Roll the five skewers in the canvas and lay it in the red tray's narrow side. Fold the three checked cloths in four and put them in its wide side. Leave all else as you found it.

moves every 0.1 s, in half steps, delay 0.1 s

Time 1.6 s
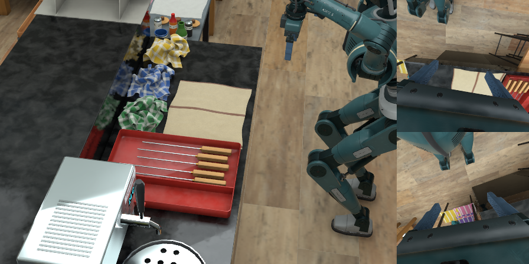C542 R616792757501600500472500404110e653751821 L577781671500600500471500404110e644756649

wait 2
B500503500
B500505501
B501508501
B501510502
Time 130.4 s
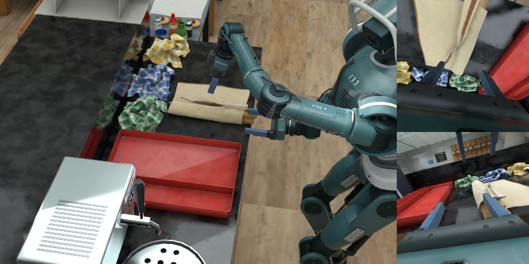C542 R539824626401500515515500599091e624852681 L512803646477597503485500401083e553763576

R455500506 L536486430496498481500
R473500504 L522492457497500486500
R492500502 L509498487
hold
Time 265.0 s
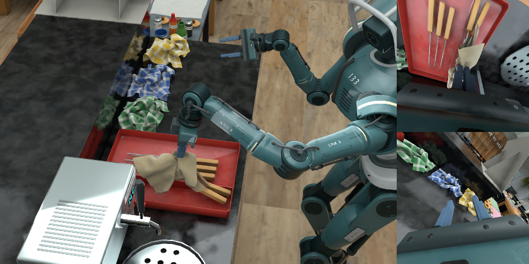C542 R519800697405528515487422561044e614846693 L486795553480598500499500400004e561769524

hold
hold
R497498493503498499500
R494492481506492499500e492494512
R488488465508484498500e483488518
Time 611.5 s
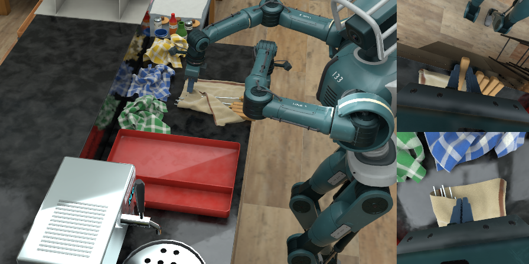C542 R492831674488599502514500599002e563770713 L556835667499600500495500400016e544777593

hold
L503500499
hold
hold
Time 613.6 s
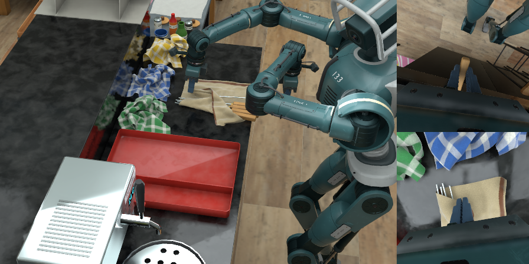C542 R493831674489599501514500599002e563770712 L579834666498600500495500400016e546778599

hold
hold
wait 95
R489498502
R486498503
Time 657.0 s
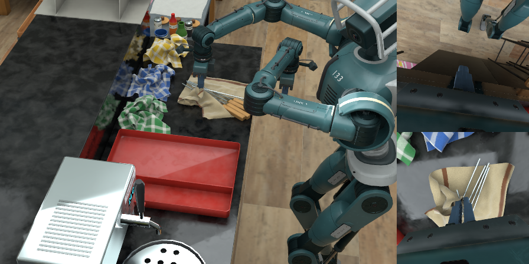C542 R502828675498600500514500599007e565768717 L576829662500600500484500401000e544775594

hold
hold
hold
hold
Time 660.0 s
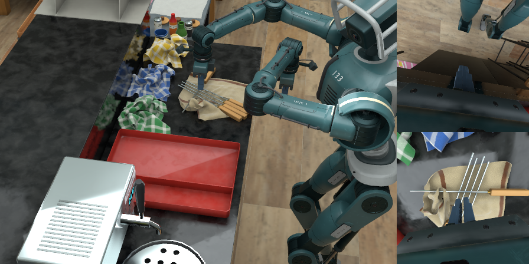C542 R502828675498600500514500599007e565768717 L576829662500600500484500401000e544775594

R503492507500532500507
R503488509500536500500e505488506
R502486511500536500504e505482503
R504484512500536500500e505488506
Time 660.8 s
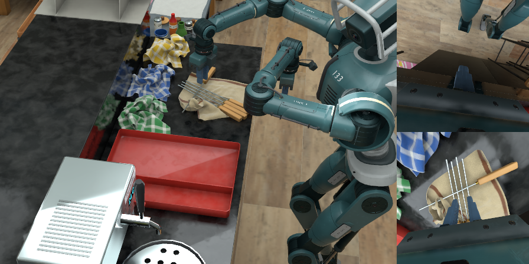C542 R503823679499600501560500580025e567765720 L576829663500600500484500401000e544775594

R506492516500536500500e508494510
R506498519500536500500e506494509
R507502522500536500500e508500513
R506504523498534499500e512500515
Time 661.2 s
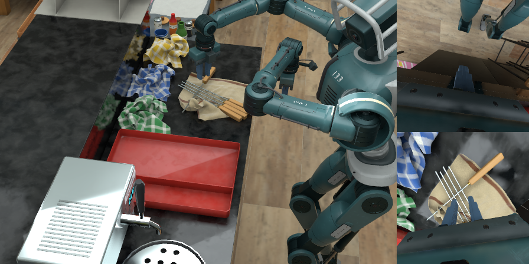C542 R504822684499600501580500560026e569763722 L576829662500600500484500401000e544775594

R506504526498534499504e510504517
R509504530500536500500e514502519
R510508531500536500504
R509508533500536500500
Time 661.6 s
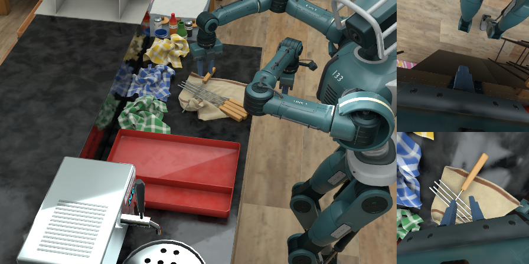C542 R506823690499600501593500536031e571764726 L576829662500600500484500401000e544774594

R509508533500536500500
R509510533498536499500
R510510531498534499503
R509508530500534500500
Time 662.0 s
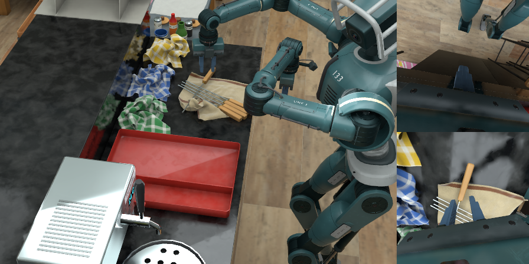C542 R508825697500600500600500509034e575765730 L576829662500600500484500401000e544775594

R509508530500536500500
R508508527498536499500e515494513
R506508523498536499500e510498510
R505504518500536500500e509500508
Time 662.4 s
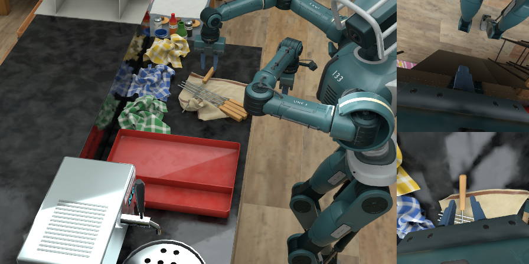C542 R510827703500600500598500482034e578765733 L576829663500600500484500401000e544775594

R505504513500534500503
R502502508500520500500
R501500503500506500500
hold
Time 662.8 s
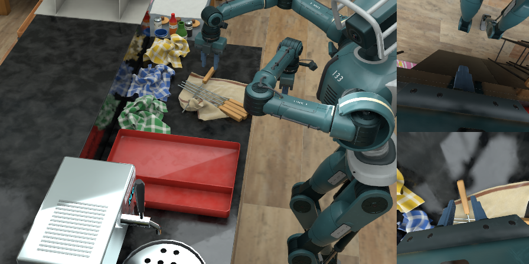C542 R510827706500600500593500463037e579765735 L576829663500600500484500401000e544775594

hold
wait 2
R500506500 L493492500500498500510
R502512501 L484484499500498500509
R502518501 L476476496
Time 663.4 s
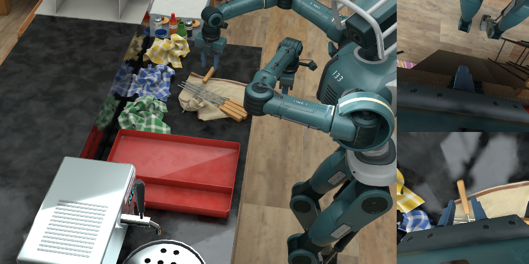C542 R510827706500600500593500463037e579765735 L575828662500600500484500401000e544774594

R503520502 L470472494500500500504
R503522502 L466470494500498500500
R502522504 L463470494500498500504
R501522503 L461476493
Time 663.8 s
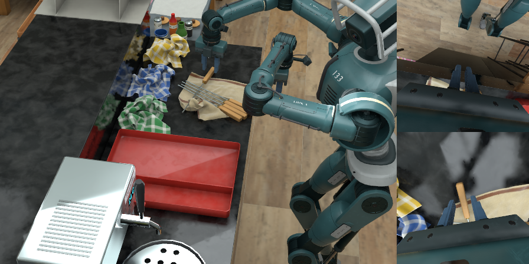C542 R511832706500600500593500463037e580767736 L569822661500600500485500401011e543772591

R502520501 L458482494500498500500e495484479
R502514501 L454490493
R501508503500500500494 L448494491499500502504
R501506503 L439494490
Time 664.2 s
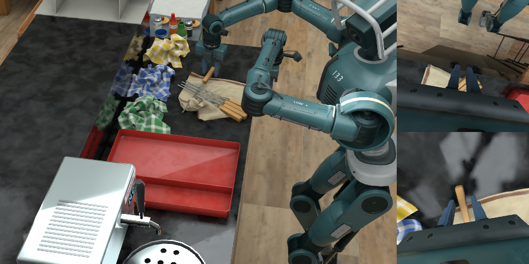C542 R511836706500600500593500463037e580769736 L559818659500600500486500401015e542769587

R500502500500500500491 L430494489500500500500
R500500500500500500494 L423496489
R500500500500500500491 L419496488500500500505
R500500500 L417496487
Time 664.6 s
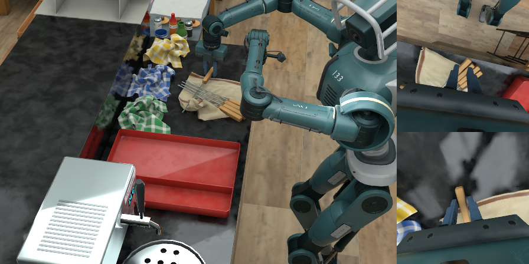C542 R511837707500600500593500463025e580769736 L544817657500600500486500401019e541769582

R500500500500500500494 L414496488
L414496488
R500500500500500500492 L415498486501500503505
L420498487e501494506
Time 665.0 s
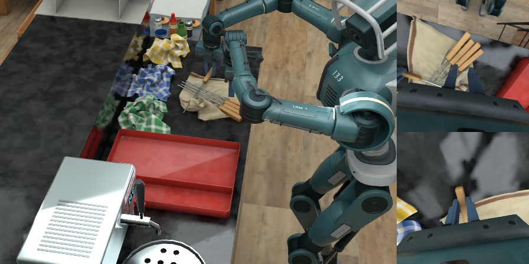C542 R511837707500600500593500463017e580769736 L526817653501600500486500401024e540770580

L423498489e504488512
L429496490e504492519
L438496492500500500505
L450498492
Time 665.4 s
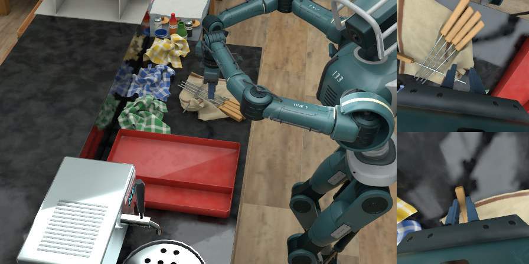C542 R511837707500600500593500463016e580770736 L509816650500600500486500401029e541768583

L461498493
L478500497
hold
hold
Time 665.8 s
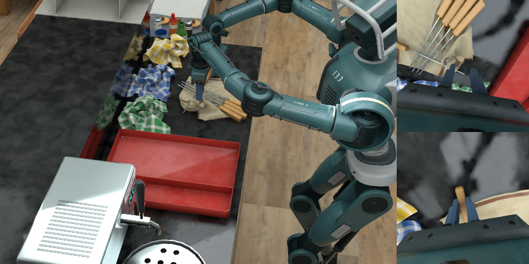C542 R511837707500600500593500463016e580770736 L500816648501600500486500401034e542768587

hold
R500496500
R500494500
R500490500
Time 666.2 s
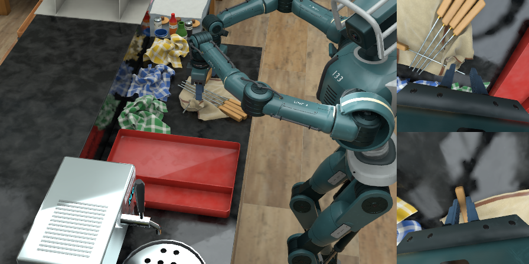C542 R511836707500600500593500463016e580770736 L500816648500600500486500401034e542769587

R500488500
R500486500
R500484500
R500484500
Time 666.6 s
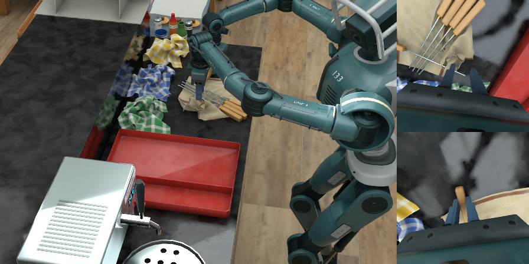C542 R511834707500600500593500463016e580769736 L500816649500600500486500401034e542769587

R500486500
R500486500
R500488500
R500490500
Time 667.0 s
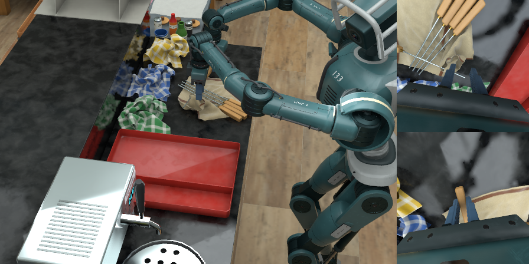C542 R511830707500600500593500463016e580767736 L500816649500600500486500401034e542769587

R500492500e503488499
R500494500
hold
hold
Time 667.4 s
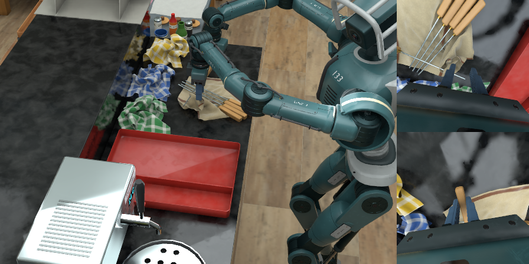C542 R511829707500600500593500463016e580766736 L500816648500600500486500401034e542769587

hold
L502508497500502500500
L503518495500504500500
L503526492500506500500
L504530491500506500500
L507536490500506500500
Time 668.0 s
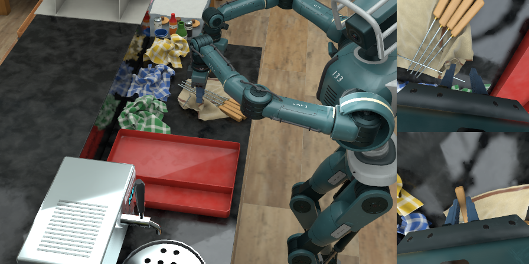C542 R511829707500600500593500463016e580766736 L501820648500600500483500401034e541770585

L507540490500506500500
L505540489500506500500
L507540490500506500500
L506538492500506500500
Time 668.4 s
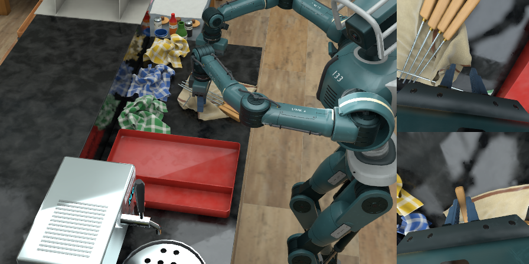C542 R511829707500600500593500463016e580766736 L502828645500600500478500402034e540775581

L506534492500506500500
L503528492500506500500e499506487
L502522494500506500500
L502510497500504500497
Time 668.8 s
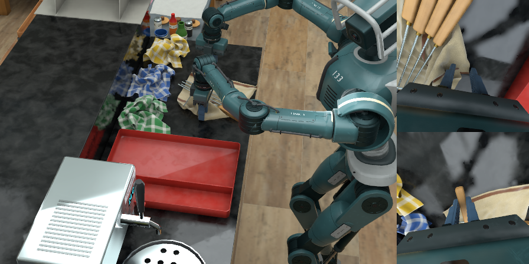C542 R511829707500600500593500463016e580766736 L503836644500600500474500403034e540779578

L503504499500502500509
L500500500
hold
hold
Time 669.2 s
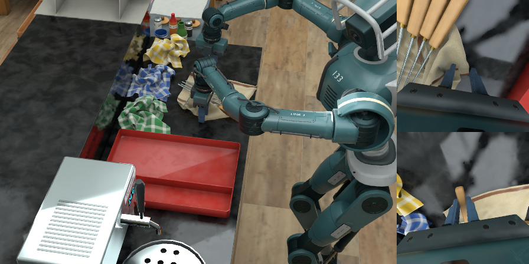C542 R511829707500600500593500463016e580766736 L504837643500600500472500404033e540779577

hold
L503492499500494500500
L504484501500490500500
L506482499500488500500
L507486497500488500500
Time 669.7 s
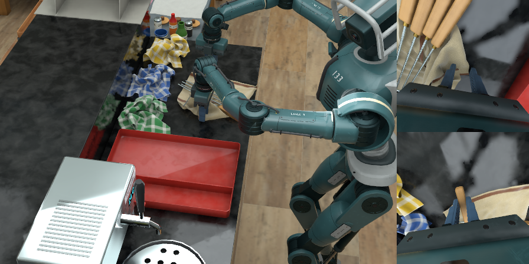C542 R511829707500600500593500463016e580766736 L504835643500600500476500403033e540778577

L508494498500482500500
L513500499500478500500
L514504500501476498500
L510506500501476498500
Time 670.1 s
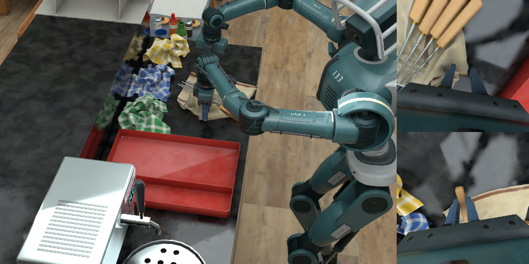C542 R511829707500600500593500463016e580766736 L506833643500600500489500401033e539778576

L506510499500486500500
L503514499
L502516501500500500500
L500516500
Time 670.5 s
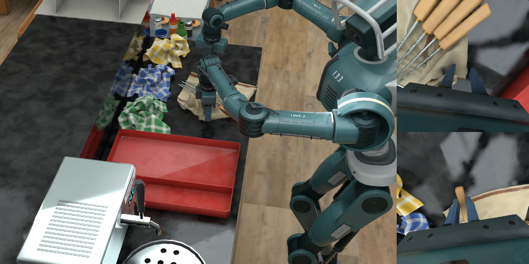C542 R511829707500600500593500463016e580766736 L508835643500600500500500400033e539779575

hold
hold
hold
L499504502500500500494
L499502504
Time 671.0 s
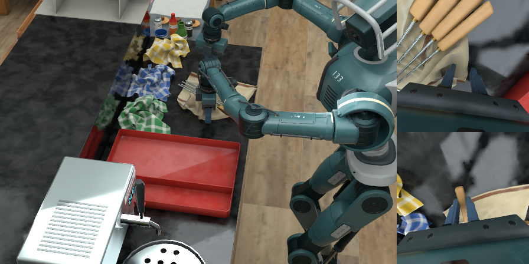C542 R511829707500600500593500463016e580766736 L508837643500600500500500400033e539780575

L500502507500500500495
L500502507
L500502507500500500495
L500502507
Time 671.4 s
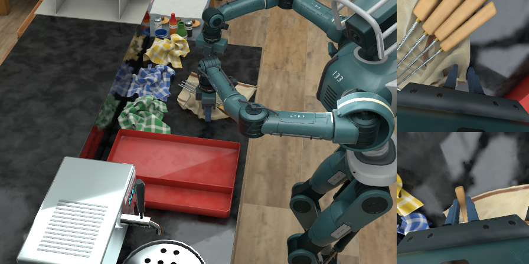C542 R511829707500600500593500463016e580766736 L508837644500600500500500400023e539780576

L500502507499500502495
L500502507
L501502506498500499496
L499502504
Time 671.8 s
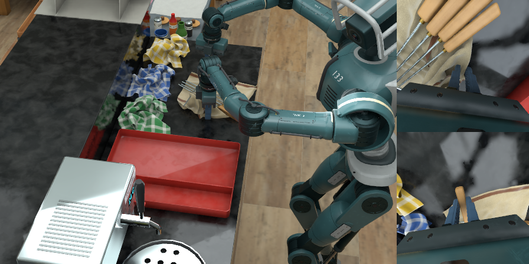C542 R511829707500600500593500463016e580766736 L508837646499600500500500400013e540780578

L499502502500500500497
hold
L500502500500500500505
L500502500500500500497
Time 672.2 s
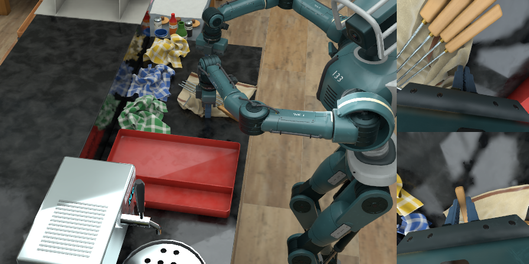C542 R511829707500600500593500463016e580766736 L508837646500600500500500400003e540780579

L499502502500500500497
hold
L500502500
hold
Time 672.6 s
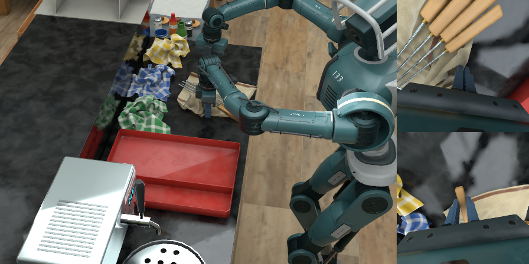C542 R511829707500600500593500463016e580766736 L508837646500600500500500400002e540780579

L500502500500500500504
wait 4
L502498497500498500500
L506492492500494500500
L506486487500492500500
L507482486500494500500
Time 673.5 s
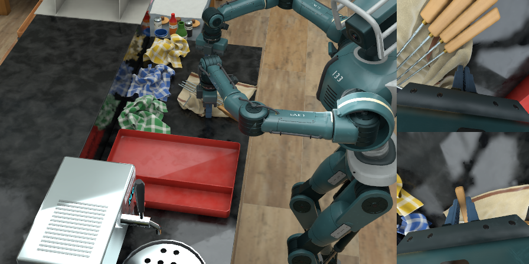C542 R511829707500600500593500463016e580766736 L508836645500600500503500400002e540780578

L509480487500494500500
L509482487500492500500
L508486488500492500500
L504488491500494500500e498488489
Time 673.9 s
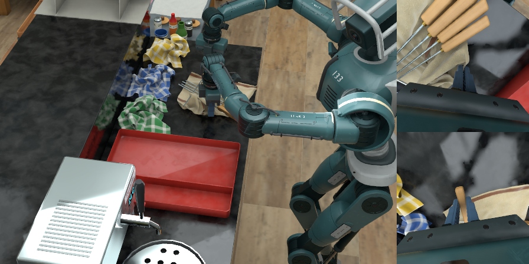C542 R511829707500600500593500463016e580766736 L510832642499600500508500400002e539778573

hold
L501498498
hold
R500500500500502500500
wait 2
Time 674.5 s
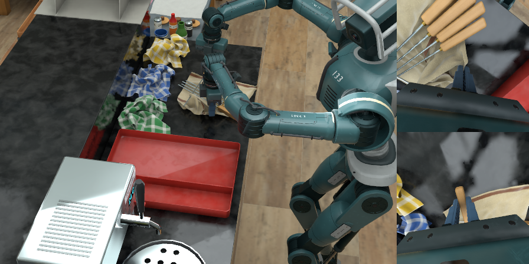C542 R511829707500600500593500463016e580766736 L511831641499600500510500400002e539777572

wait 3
L500500500500498500500
R504500493500506500500 L503500495500492500500
R510500485500512500500 L508498488500486500500
R515498478499514502500 L512498482500484500500
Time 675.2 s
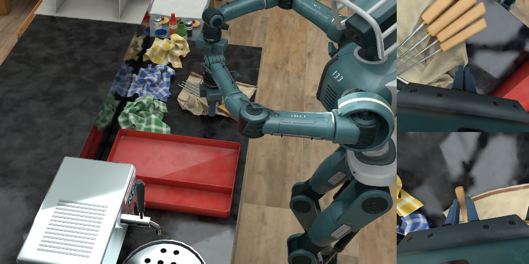C542 R512829706500600500592500461016e580766736 L511831641499600500513500401002e539777571

R518498474499514502500 L514498476499484497500
R520498470500514500500 L515498474499484497500
R521498469498516499500 L516498472500484500500
R522500467498516499500 L518498474500484500500
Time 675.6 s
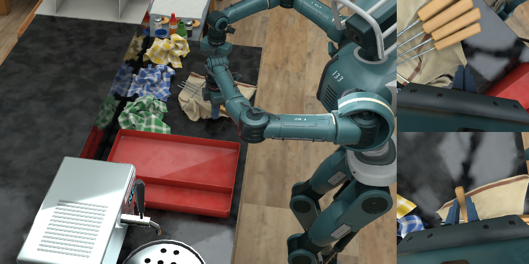C542 R516829701500600500588500453016e582765737 L514830637500600500525500403003e539777566

R522500467500516500500 L520498475498484499500
R520498467499518502500 L520498477498484499500
R519498469499518502500 L519498479498484499500
R519498469500518500500 L518500484499484497500
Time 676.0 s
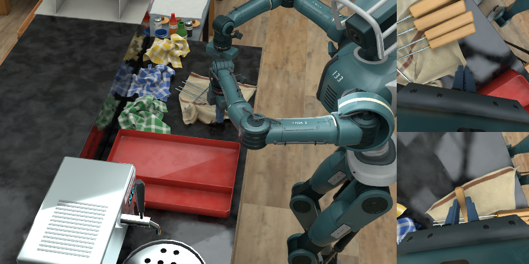C542 R521829693500600500584500445017e582765737 L518830631499600500537500407003e539777559

R519500469500516500500 L519502486501484498500
R519500469499516502500 L520504489500486500500
R519500469497516501500e498490496 L520504489500486500500e502496487
R519500469498516499500 L522506489498486499500
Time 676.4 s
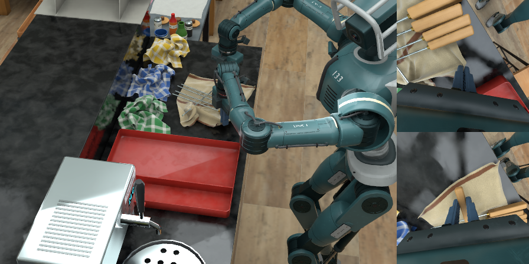C542 R526829687500600500578500437017e582764737 L522830628500600500548500412003e539777556

R520500467500516500500 L523506487498486499500
R519502469499518502500 L521506487499486497500
R516500470499518502500 L521506490499484497500
R517502471500516500500 L521508490500484500500
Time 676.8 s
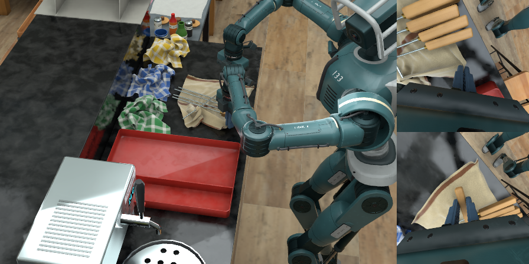C542 R530830680500600500572500431017e580763735 L526831626500600500557500418003e540777552

R515502474500516500500 L520508489500486500500
R514500476500518500500 L518506491498486499500
R512500479499516502500 L517506492498486499500
R508500484499516502500 L514506493499486497500
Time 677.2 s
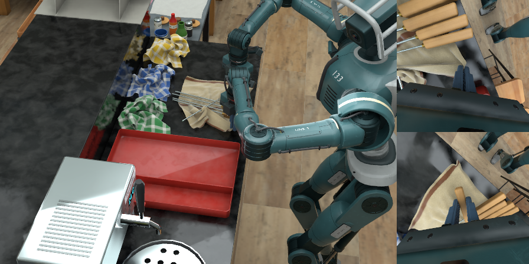C542 R535830674501600500566499425017e579762733 L530832625499600500566501425003e540778550

R506500487502516501500 L512506493499486497500
R502500494502514501500
hold
R497500505499506502500
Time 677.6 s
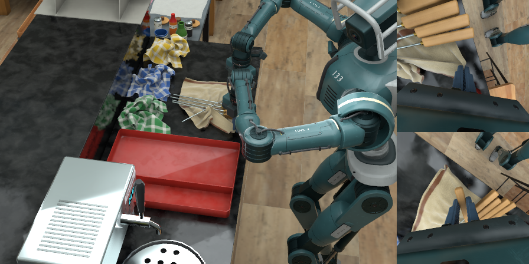C542 R537830670501600500560500420017e578762732 L532833624500600501573501431003e541779549

hold
R496498502
hold
hold
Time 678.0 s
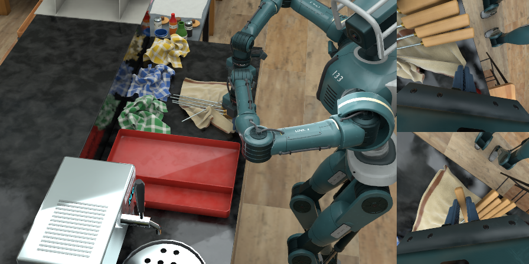C542 R537830670501600499560499420017e578762732 L532833624500600501573501431003e541779549

hold
hold
hold
hold
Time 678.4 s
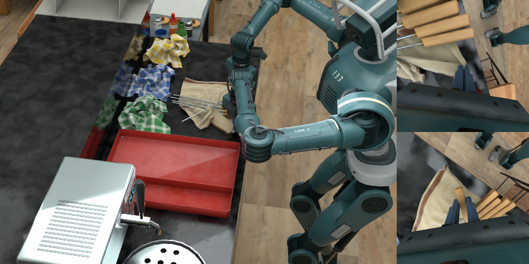C542 R537830670501600499560499420017e578762732 L532833624500600501573501431003e541779549

hold
hold
hold
hold
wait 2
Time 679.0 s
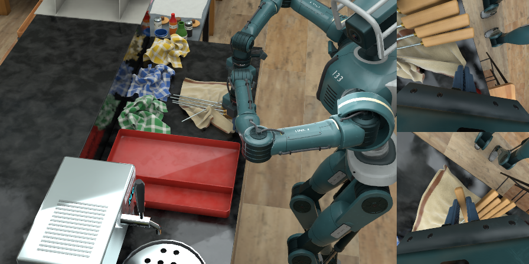C542 R537830670501600499560499420017e578762732 L532833624500600501573501431003e541779549

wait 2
R497500501 L502502497498502499500
R498500499 L503504495498506499500
R501500496502504501500 L503508492498508499500
R502500494 L504508491498508499500
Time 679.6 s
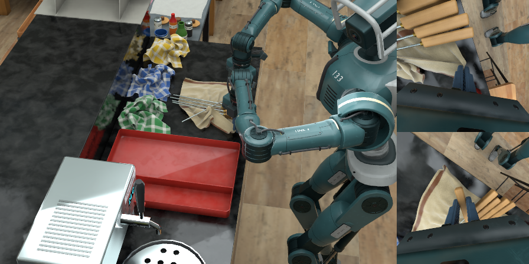C542 R537830670501600499560499420017e578762732 L532833623500600500572501430003e541779549

R503502492 L504508491498508499500
R503502492499502502500 L504508493498510499500
R502500494 L503506495498510499500
R501500496 L501504496500508500510
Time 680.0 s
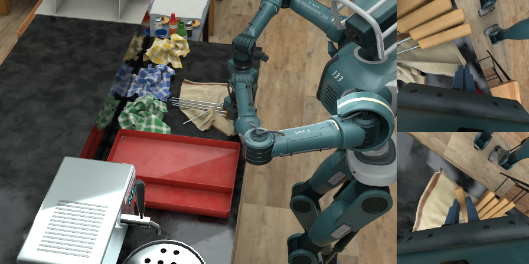C542 R538831668500600500560500420017e577762731 L533835622500600500567500426002e541780547

L501504496500504500506
L501502498500502500507
hold
hold
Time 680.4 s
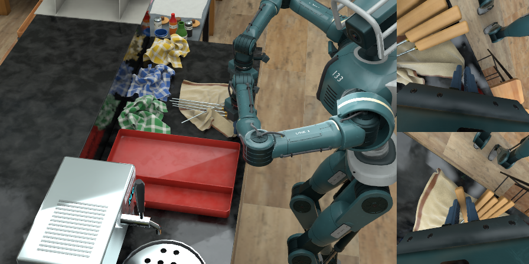C542 R538831667500600500559500419016e577762731 L533836621500600500565500424008e541780547

hold
L500500500500500500507
hold
L500498500500502500500
